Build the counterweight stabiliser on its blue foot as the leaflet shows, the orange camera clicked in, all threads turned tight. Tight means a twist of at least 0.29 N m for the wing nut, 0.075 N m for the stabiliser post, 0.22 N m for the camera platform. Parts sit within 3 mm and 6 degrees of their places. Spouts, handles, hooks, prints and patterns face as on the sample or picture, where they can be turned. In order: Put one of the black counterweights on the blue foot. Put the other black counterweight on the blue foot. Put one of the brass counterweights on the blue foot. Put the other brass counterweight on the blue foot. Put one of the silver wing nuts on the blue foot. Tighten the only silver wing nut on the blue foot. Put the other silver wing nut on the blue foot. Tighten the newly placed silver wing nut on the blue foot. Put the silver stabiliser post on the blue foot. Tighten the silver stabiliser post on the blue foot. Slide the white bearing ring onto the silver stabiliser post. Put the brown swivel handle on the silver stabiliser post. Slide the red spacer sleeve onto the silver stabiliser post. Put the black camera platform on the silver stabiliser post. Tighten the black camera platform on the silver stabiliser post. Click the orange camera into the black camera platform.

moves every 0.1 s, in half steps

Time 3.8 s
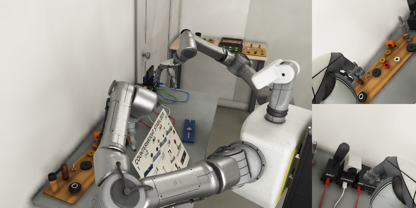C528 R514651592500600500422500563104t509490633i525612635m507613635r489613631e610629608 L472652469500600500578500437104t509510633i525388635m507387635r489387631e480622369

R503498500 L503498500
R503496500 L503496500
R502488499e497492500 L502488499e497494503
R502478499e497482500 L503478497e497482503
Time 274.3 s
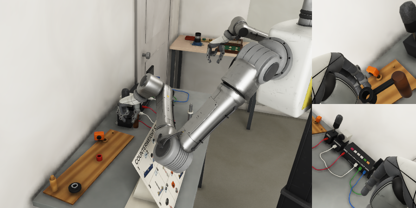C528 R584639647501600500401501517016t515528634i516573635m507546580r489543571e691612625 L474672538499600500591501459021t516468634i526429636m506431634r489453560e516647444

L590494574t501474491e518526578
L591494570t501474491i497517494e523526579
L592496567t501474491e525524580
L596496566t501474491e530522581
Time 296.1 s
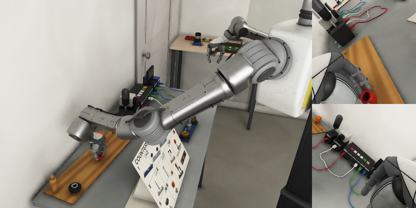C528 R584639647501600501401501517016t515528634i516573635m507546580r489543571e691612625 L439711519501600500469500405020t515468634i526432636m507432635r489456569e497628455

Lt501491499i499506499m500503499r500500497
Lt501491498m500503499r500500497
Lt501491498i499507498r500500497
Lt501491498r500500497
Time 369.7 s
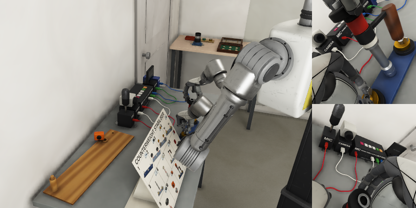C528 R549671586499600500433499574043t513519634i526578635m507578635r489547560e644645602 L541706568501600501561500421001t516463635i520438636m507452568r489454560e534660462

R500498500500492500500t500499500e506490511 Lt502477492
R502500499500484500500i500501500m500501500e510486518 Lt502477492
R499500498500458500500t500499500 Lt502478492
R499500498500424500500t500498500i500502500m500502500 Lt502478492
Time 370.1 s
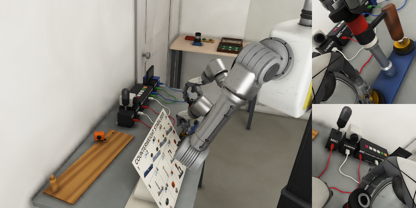C528 R549671586500600501423499563047t513517634i526581635m506581636r489547560e647642606 L541706568501600501561500421001t516462635i520438636m507452568r489454560e534660462

R500500500500404500500t499495500i500506500m500506500r500499502e550426581 Lt502478492
R502500499500398500500t499497500m500507500r500498505 Lt502477492
R500498500498396501500t500499500m500505500r500497507 Lt502478492
R499496498498398501500t500501500m500501500r500498507 Lt502477492
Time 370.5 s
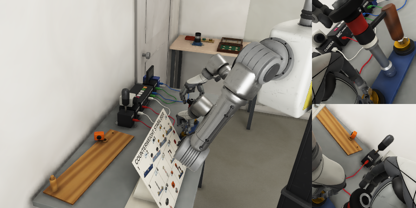C528 R549671585500600502400500497057t513514634i526586635m506587636r489544565e654625622 L541706568501600501561500421001t516463635i520438636m507452568r489454560e534660462

R500496500498398501500r500499505 Lt502478492
R500498500497398499500r500500503 Lt502477492
R499498503497398499500r500500502e429380533 Lt502478492
R499496503497398499500 Lt502477492
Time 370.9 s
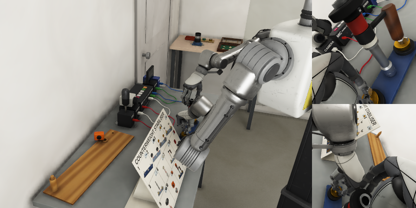C528 R549672585500600502428501431056t513514634i526586635m506587636r489544571e645600632 L541706568501600501561500421001t516463635i520438636m507452568r489454560e534659462

R499494498497398499500 Lt502477492
R501496496497396499500 Lt502477492
R501496496497396499500 Lt502477492
R501498496499396498500 Lt502478492
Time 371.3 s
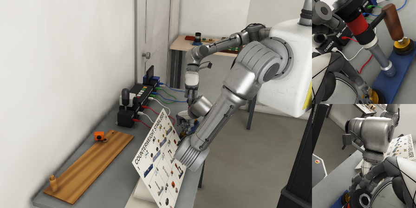C528 R549671585498600501492500400056t513514634i526586635m506587636r489543571e629595629 L541706568501600501561500421001t516463635i520438636m507452568r489454560e534659462

R499498498501396497500 Lt502477492
R499498498501396497500e405492452 Lt502477492
R499498498501396497500 Lt502477492
R502498499503398497500 Lt502478492
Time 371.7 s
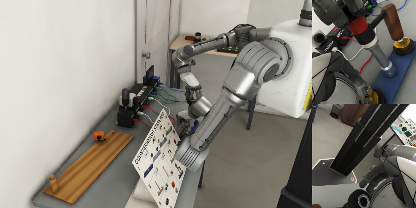C528 R549671585498600500562501421056t513514634i526586635m506587636r489543571e611595620 L541706568501600501561500421001t516462635i520438636m507452568r489454560e534660462

R502498499503426497500 Lt502478492
R500498500501466497500e471494480 Lt502477492
Lt502478492
Lt502478492
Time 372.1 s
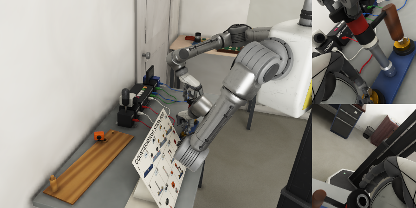C528 R549671585499600500584500445056t513514634i526586635m506587636r489543571e605593616 L541706568501600501561500421001t516463635i520438636m507452568r489454560e534660462

Rt500501500i500499500m500499500 Lt502478492
R502500499t501504500i500496500m500495500 Lt502477492
R502502499t501508500i500492500m500492500 Lt502477492
R503502501500510500500t501506500i500490500m500494500 Lt502478492
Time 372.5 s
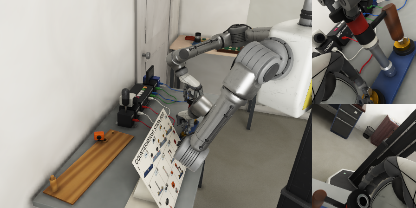C528 R549671585499600500583501445048t513517634i526581635m506581636r489543571e605594616 L541706568501600501561500421001t516462635i520438636m507452568r489454560e534660462

R502502499500522500500t500499500i500495500m500494500 Lt502478492
R504500499500552500500t500501500i499500500m500499500 Lt502478492
R502500499500586500500t501509499i499498499m500497499r500500499e560508538 Lt502477492
R501500502498608501500t501516498i499495499m500495498r500500497 Lt502478492
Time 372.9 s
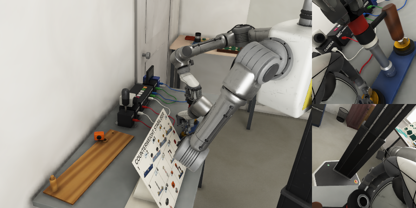C528 R549671585500600501559501420046t513516634i525578635m506578635r489543571e611595620 L541706568501600501561500421001t516463635i520438636m507452568r489454560e534660462

R501500502499614503500t501518498i499493499m500494498e593506550 Lt502478492
R503500501498594501500t501517497r500500497 Lt502477492
R502498499496564501500t501517497i499491498m500492498r500500497 Lt502477492
R502500499498544501500t501517497r500500497 Lt502477492
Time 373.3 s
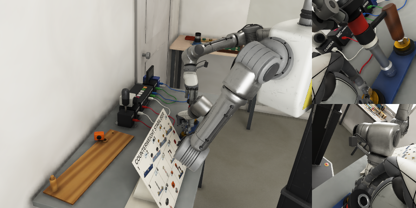C528 R549671585500600500495500400043t513518634i525578635m506577635r489544566e626596628 L541706568501600501561500421001t516463635i520438636m507452568r489454560e534659461

R502500499499540503500t501517497r500500497 L498520494t502477492
R502498499499540503500t501517497m500493498r500501497e534496515 Lt502477492
R504498499498540501500t501517497r500501497 Lt502477492
R503500501500556500500t501517497r500501497 Lt502477492
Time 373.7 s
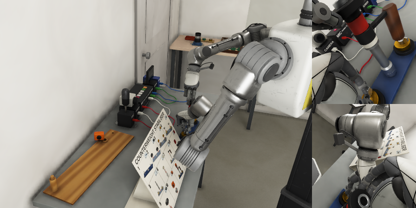C528 R549671585500600500466500406043t513518634i525578635m506577635r489545562e634595631 L541706568501600501561500421001t516463635i520438636m507452568r489454560e534660461

R503502501500582500500t501517498r500501498 Lt502477492
R504500499501584502500t501517498e569534508 Lt502477492
R504500499499562503500t500516498r500502499e561560495 Lt502477492
R502500499499544503500t500516497e546564488 Lt502477492
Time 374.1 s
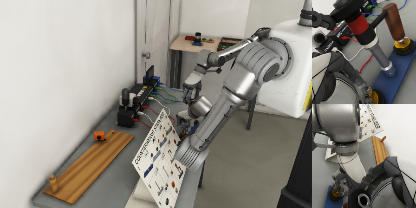C528 R549671585500600500425500434043t513519634i526578635m506578635r489546561e646600632 L541706568501600501561500421001t516463635i520438636m507452568r489454560e534660461

R501500497499538503500t500516497 Lt502477492
R501500497500538500500t500516497m500491497 Lt502477492
R501500497500536500500t500516497 Lt502477492
R501500497501542502500t500516497 Lt502477492
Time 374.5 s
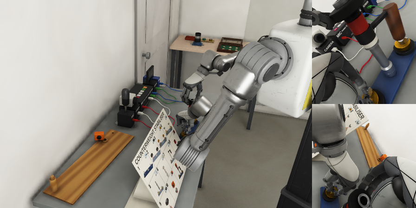C528 R549671586500600500410500456043t513519634i526578635m506578635r489547560e651610629 L541706568501600501561500421001t516463635i520438636m507452568r489454560e534660462

R503500497500570500500t500516497 Lt502477492
R504500499500592500500t500516497 Lt502477492
R502500499501580502500t500516497 Lt502477492
R502500499501556502500t500516497 Lt502477492
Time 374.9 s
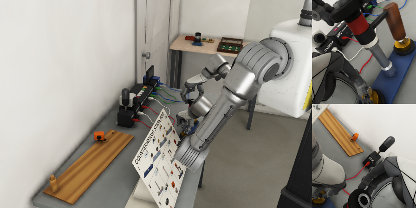C528 R549671586500600500400500508043t513519634i526578635m507579635r489547560e655627620 L541706568501600501561500421001t516463635i520438636m507452568r489454560e534660462

R500500500501542502500t500516497 Lt502478492
R500500500500486500500t500515497 Lt502478492
Rt500516497 Lt502477492
Rt500516498 Lt502478492
